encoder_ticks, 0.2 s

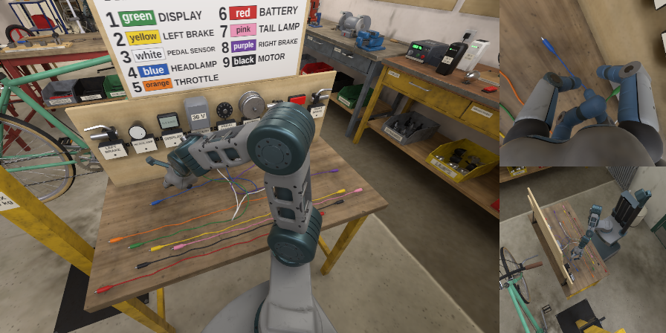R joints 35 -74 6 122 16 20 107, 597 109 105, 56 11 -82, 20 -98 0, 13, tips 0 -16 157, 45 0 157, 0 16 157, 23 0 98. Torso joints 494. Base. Head -27 43. Camera 13 125 671, 64 -33 -69, -46 -89 0
2447,1210,2114,3431,2235,2276,3266,13,0,-16,157,45,0,157,0,16,157,23,0,98,494,0,0,2048,1736,2542

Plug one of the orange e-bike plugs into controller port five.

2435,1237,2130,3385,2159,2338,3195,13,0,-16,157,46,0,157,0,15,158,23,0,98,494,0,0,2048,1737,2542
